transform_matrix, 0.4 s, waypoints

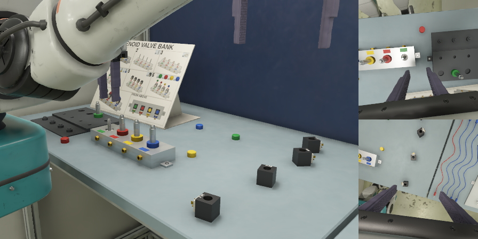R 360 -420 309, 0 0 -100, 0 -100 0, 128. L 508 158 110, 0 0 -100, 9 100 0, 49. Base. Camera -188 -635 339, 77 58 -28, 60 -80 1
right matrix: 1.000 -0.001 -0.001 0.360 -0.001 -1.000 0.002 -0.420 -0.001 -0.002 -1.000 0.309; gripper: 0.128
left matrix: -0.996 0.086 -0.005 0.508 0.086 0.996 -0.001 0.158 0.005 -0.001 -1.000 0.110; gripper: 0.049
base: 0.000 0.000 0.000

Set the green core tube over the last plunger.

right matrix: 1.000 -0.001 -0.001 0.360 -0.001 -1.000 0.001 -0.420 -0.001 -0.001 -1.000 0.309
left matrix: -0.932 -0.363 -0.001 0.557 -0.363 0.932 -0.002 0.258 0.002 -0.001 -1.000 0.100
